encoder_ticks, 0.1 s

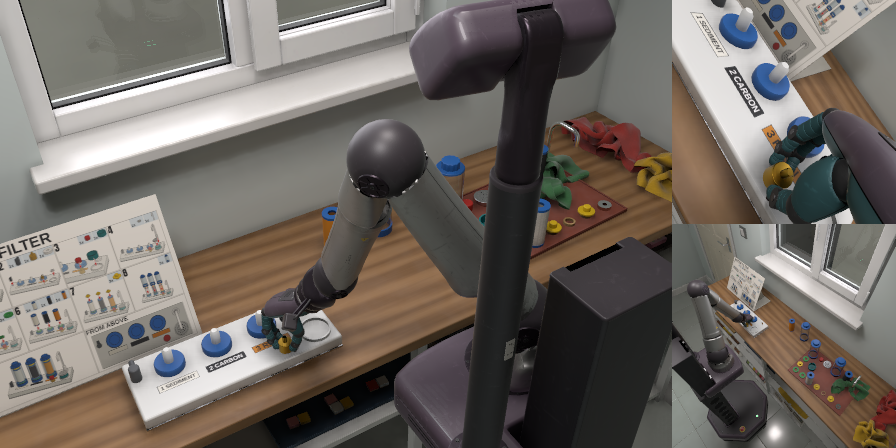R joints -64 34 -31 129 150 18 -134, 394 249 855, -1 1 -100, 87 49 -1, 17, tips 14 30 124, 24 61 126, 5 63 125, -10 41 58, -21 40 53. Torso joints 671. Base. Camera -507 595 1868, 70 -37 -61, -49 -87 -4
1322,2438,1696,3514,3753,2258,521,17,14,30,124,24,61,126,5,63,125,-10,41,58,-21,40,53,671,0,0,2048

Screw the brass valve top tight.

1285,2445,1667,3518,3788,2254,523,2,17,48,118,22,51,122,5,54,121,-10,42,56,-21,41,52,671,0,0,2048
